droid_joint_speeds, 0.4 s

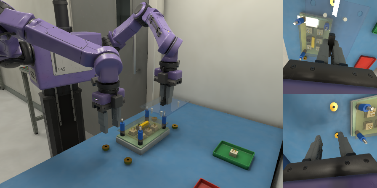R joints 121 12 47 78 -26 -80 59, 564 -76 137, 0 0 -100, -15 99 0, 42. L joints 131 15 32 77 -14 -79 -30, 587 169 172, 0 -1 -100, 99 16 0, 13. Torso joints 690. Base. Camera 1048 -372 457, -70 62 -35, 66 75 1

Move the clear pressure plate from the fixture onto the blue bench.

[0.00, 0.00, 0.00, 0.00, 0.00, 0.00, 0.00, 0.56, -0.42, 0.06, 0.02, -0.86, 0.12, -0.40, -0.38, 1.00, 0.000, 0.000, 0.000, 0.000]
